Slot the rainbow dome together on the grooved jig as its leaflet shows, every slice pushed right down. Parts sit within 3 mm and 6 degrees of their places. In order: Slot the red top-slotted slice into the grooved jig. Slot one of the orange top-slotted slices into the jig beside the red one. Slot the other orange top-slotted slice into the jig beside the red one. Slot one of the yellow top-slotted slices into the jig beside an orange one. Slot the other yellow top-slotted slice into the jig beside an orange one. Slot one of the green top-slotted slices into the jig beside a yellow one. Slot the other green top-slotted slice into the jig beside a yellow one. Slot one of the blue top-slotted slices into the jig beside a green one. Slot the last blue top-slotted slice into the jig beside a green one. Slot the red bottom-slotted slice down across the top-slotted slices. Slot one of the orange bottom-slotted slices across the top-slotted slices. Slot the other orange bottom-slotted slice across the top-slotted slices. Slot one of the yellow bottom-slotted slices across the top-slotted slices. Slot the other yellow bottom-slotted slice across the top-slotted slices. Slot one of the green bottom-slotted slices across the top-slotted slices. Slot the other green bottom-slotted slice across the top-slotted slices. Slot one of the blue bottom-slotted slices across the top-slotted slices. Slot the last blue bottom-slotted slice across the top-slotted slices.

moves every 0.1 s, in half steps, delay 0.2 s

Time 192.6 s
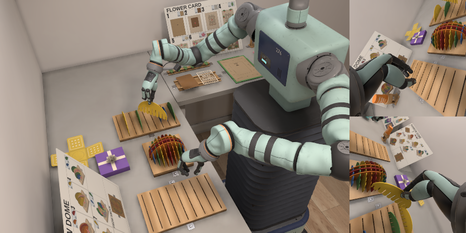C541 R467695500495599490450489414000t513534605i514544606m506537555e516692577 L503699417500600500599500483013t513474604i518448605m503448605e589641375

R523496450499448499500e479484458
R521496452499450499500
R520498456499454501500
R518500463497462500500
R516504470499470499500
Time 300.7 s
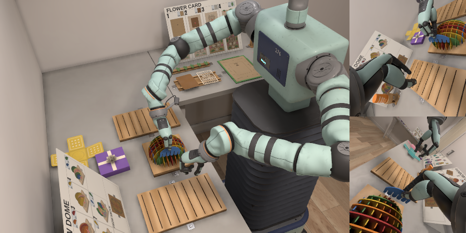C541 R485712456509599491520489403000t512535605i514545606m506537555e497666551 L503699416500600500599500483008t513476604i513447605m505463563e588641375

R500512506504498483500
R501516504502500490500
R501516504
R503510503
hold
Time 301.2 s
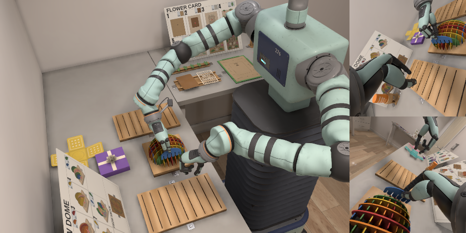C541 R484716456524597495519491402000t512535605i514545606m506537555e499668546 L503699416500600500599500483008t513476604i513447605m505463563e588641375

hold
hold
R501498501504500502500
R500502500508500503500
R501504499512500505500
R504504499515500505500
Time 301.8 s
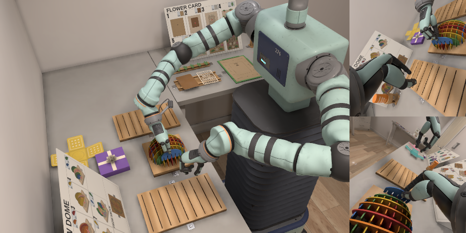C541 R484718456524597497519492402000t512535605i514545606m506537555e499668545 L503699416500600500599500483008t513476604i513447605m505463563e588641375

R504504499515500505500
R503506497515502505500
R503506497515502505500
R501506499515500505500
R501504501512500508500
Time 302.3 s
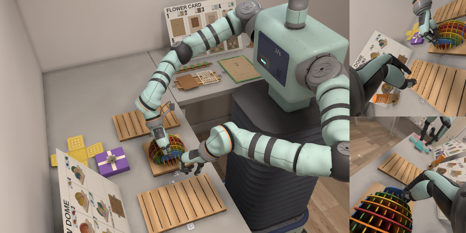C541 R484720456519598510519506402000t512535605i514545606m506537555e499665539 L503699416500600500599500483008t513476604i513447605m505463563e588641375

R503506503508500509500
R504506504505498509500
R502506506505498509500
R501502504505500509500t502507498
R503502503505500509500
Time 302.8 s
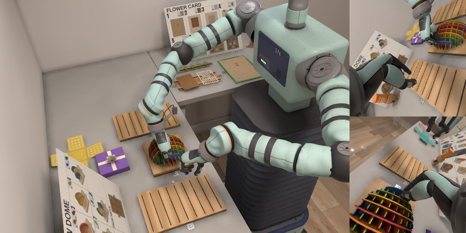C541 R484723456512597520518518403000t512535605i514545606m506537555e500663536 L503699416500600500599500483008t513476604i513447605m505463563e588641375

R503502503505498509500
R503500503504498507500
R503500503504500507500
R503498503504500507500
R503498503505500509500
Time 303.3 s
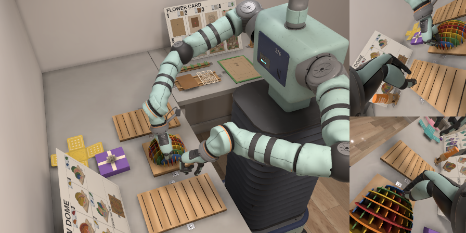C541 R484724456504597525518524404000t512534605i514545606m506537555e500662535 L503699416500600500599500483008t513476604i513447605m505463563e588641375

R503500503505500509500
R503502503504498507500
R503504503504498507500
R503506503504500507500
R503506503
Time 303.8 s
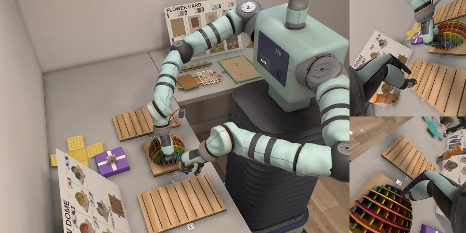C541 R484725456497596529516529406000t512534605i514545606m506537555e500661534 L503699416500600500599500483008t513476604i513447605m505463563e588641375

R503502503501500501500
hold
hold
R500498503t502504499i501496499
Rt500501500i500501500
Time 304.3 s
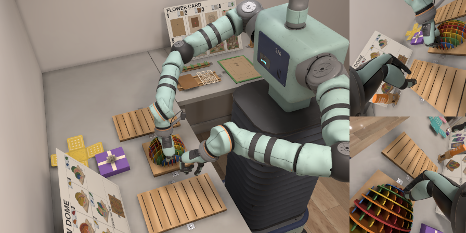C541 R485726456494595531515531406000t512534605i514544606m506537555e500660533 L503699416500600500599500483008t513476604i513447605m505463563e588641375

R503498503t500499500
R503496503t500499500i500502500
R501488501t500498499i499503500
R501478499t500498499i499505500
R504468496t500493499i498510499m500500503e495478494
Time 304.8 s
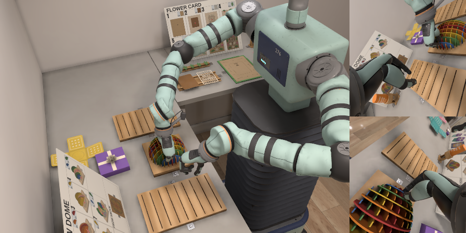C541 R485726456494595531515532406000t512532605i514544606m506537555e500660533 L503699416500600500599500483008t513476604i513447605m505463563e588641375

R504460499t501494499i499512498m500500505
R498444515t501497500i500506499m500500505
R492432536499504501500i500502500m500500502
R483442571494518502500i500499501m500500502
R475460602489532502500
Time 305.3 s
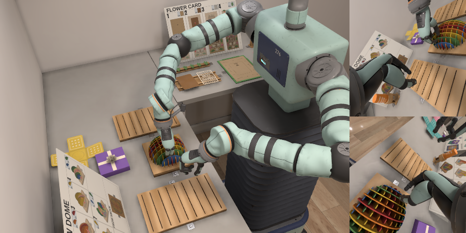C541 R484715457493595531515531406007t513526604i513554605m506537560e497654534 L503699416500600500599500483008t513476604i513447605m505463563e588641375

R471472616486540502500i500499500
R470476620486542502500
R471478619486542502500
R470480617486542502500
R470480617486542502500
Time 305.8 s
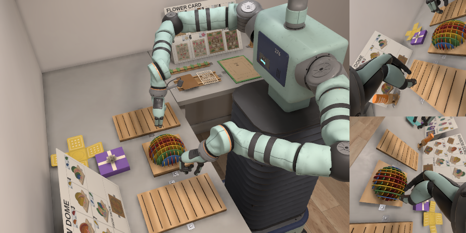C541 R476705485498598520482519404006t513526605i513553605m506537562e492647566 L503699416500600500599500483008t513476604i513447605m505463563e588641375

R473480615487542503500
R475482605487538503500
R477484592489534502500
R482486577491528502500
R486488560494522502500
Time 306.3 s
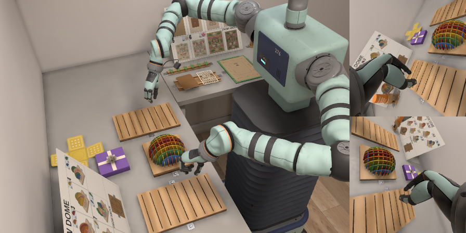C541 R468701515500600506446505416006t513526605i513552605m506537562e502642599 L503699416500600500599500483008t513476604i513447605m505463563e589641375

R490490543496516501500
R495492528497510500500
R498496513
R501498504500502500500
hold
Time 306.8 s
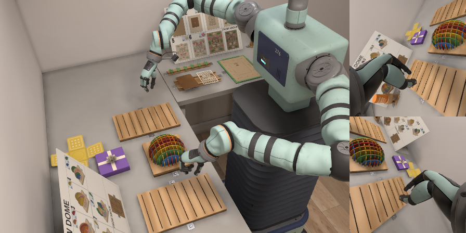C541 R465699528500600501433500426006t513526605i513552605m506537562e510638610 L503699416500600500599500483008t513476604i513447605m505463563e588641375

hold
hold
hold
R501496499
hold
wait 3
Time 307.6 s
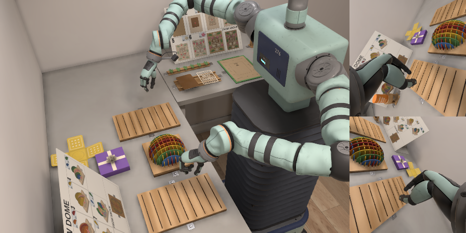C541 R465699528500600501433501426006t513526605i513552605m506537562e510638610 L503699416500600500599500483008t513476604i513447605m505463563e588641375

hold
hold
hold
hold
hold
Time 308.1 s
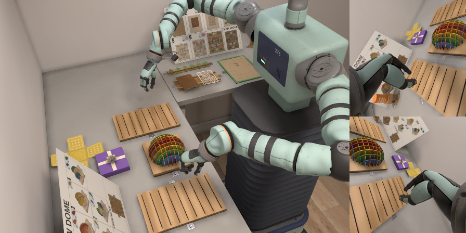C541 R465699528500600501433500426006t513526605i513552605m506537562e510638610 L503699416500600500599500483008t513476604i513447605m505463563e588641375

hold
hold
hold
hold
hold
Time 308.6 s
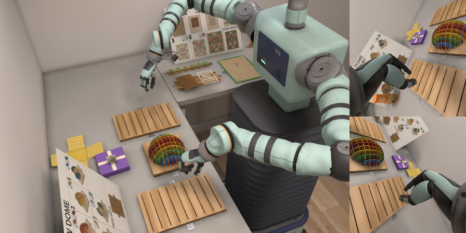C541 R465699528500600501433500426006t513526605i513552605m506537562e510638610 L503699416500600500599500483008t513476604i513447605m505463563e588641375

done
